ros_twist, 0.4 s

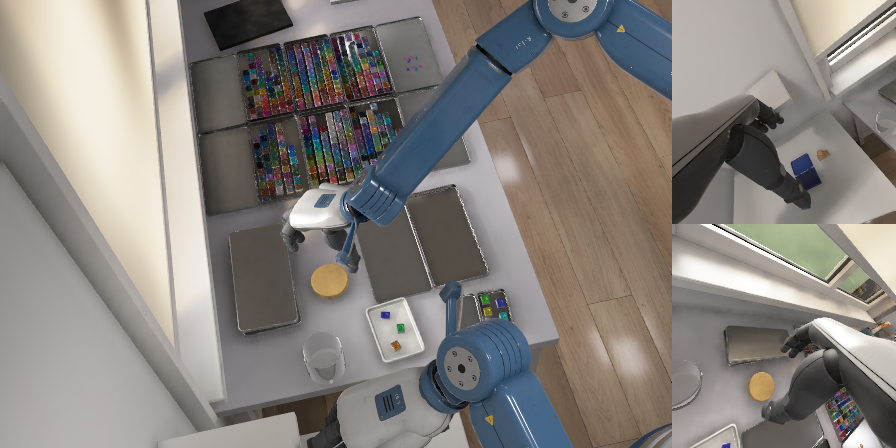R 821 -564 161, 0 1 -100, 76 -65 -1, 108, tips 22 2 176, 33 131 178, 9 131 178, -14 57 94, -30 55 84. L 794 -89 425, 0 0 -100, -100 0 0, 136, tips 22 15 175, 30 -149 177, 6 -149 178, -18 -150 173, -40 -147 146. Camera 821 280 1527, -2 -55 -83, -98 19 -10

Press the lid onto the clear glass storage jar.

right_twist: {linear: {x: -0.007, y: -0.030, z: 0.000}, angular: {x: 0.00, y: 0.00, z: 0.00}}
right_gripper: {position: 0.108}
right_thumb: {thumb_x: 0.000, thumb_y: 0.000, thumb_z: 0.000}
right_index: {index_x: 0.000, index_y: 0.000, index_z: 0.000}
right_middle: {middle_x: 0.000, middle_y: 0.000, middle_z: 0.000}
right_ring: {ring_x: 0.000, ring_y: 0.000, ring_z: 0.000}
right_little: {little_x: 0.000, little_y: 0.000, little_z: 0.000}
left_twist: {linear: {x: 0.000, y: 0.000, z: 0.000}, angular: {x: 0.00, y: 0.00, z: 0.00}}
left_gripper: {position: 0.136}
left_thumb: {thumb_x: 0.000, thumb_y: 0.000, thumb_z: 0.000}
left_index: {index_x: 0.000, index_y: 0.000, index_z: 0.000}
left_middle: {middle_x: 0.000, middle_y: 0.000, middle_z: 0.000}
left_ring: {ring_x: 0.000, ring_y: 0.000, ring_z: 0.000}
left_little: {little_x: 0.000, little_y: 0.000, little_z: 0.000}
